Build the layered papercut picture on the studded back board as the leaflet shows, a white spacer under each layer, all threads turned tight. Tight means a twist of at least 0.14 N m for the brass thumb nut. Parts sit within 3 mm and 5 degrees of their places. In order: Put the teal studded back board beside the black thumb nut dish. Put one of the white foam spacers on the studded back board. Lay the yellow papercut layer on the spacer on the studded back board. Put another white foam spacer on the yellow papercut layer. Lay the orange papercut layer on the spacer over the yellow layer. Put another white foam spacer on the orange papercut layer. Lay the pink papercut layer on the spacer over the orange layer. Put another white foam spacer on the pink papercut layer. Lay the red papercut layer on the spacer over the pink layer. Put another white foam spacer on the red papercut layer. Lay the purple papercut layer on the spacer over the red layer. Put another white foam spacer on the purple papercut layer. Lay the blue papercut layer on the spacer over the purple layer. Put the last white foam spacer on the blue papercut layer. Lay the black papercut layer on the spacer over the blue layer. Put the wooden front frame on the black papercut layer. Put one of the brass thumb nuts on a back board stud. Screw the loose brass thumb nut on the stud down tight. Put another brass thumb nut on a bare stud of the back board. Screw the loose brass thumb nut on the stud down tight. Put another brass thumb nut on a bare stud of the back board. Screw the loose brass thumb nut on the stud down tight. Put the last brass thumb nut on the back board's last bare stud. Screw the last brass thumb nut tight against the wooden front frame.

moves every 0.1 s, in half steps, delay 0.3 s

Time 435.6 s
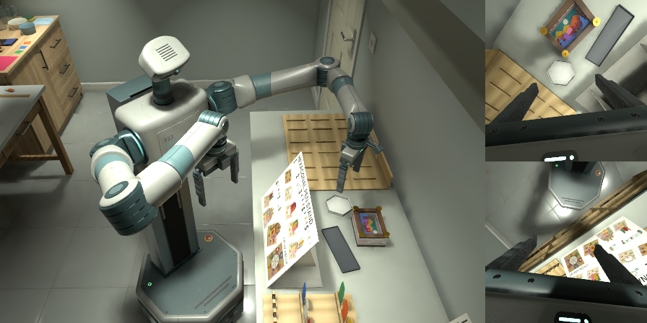C542 R477724467500600500570500571128e433657394 L594760513500600500439499421128e578689597

done
